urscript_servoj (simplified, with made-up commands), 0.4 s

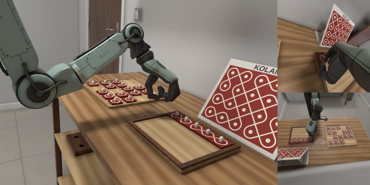R joints 7 12 109 -26 -93 38, 598 -146 64, 1 -1 -100, 59 -81 1, 6, tips 22 38 128, 24 74 131, 8 52 90, -13 49 80. Torso joints 583. Base. Camera 13 -619 340, 66 68 -31, 73 -68 7
servoj([0.1305, 0.2078, 1.9085, -0.4567, -1.6239, 0.6717])
rq_move(242)
set_thumb([0.022, 0.038, 0.128])
set_index([0.024, 0.074, 0.131])
set_middle([0.008, 0.052, 0.090])
set_ring([-0.013, 0.049, 0.080])
set_torso([0.583])
set_base([0.000, 0.000, 0.0000])

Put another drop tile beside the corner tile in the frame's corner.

servoj([-0.0842, 0.2079, 1.9086, -0.5317, -1.7058, 0.8137])
rq_move(241)
set_middle([0.007, 0.052, 0.090])
set_ring([-0.013, 0.049, 0.079])
